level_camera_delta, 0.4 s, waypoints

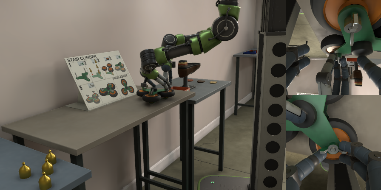R 116 327 1487, 0 100 0, 27 0 96, 20, tips 0 -19 146, 12 18 147, -12 17 146. L 78 313 1433, 48 71 51, -72 -1 69, 78, tips 0 48 145, 12 -47 147, -12 -46 147. Base. Camera 398, -1 24 97, 100 4 0

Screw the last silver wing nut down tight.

R499501499500528500499t500502499i500501500m500500500 L506517499492500494497t500497501i500500500m500500500 B500500500
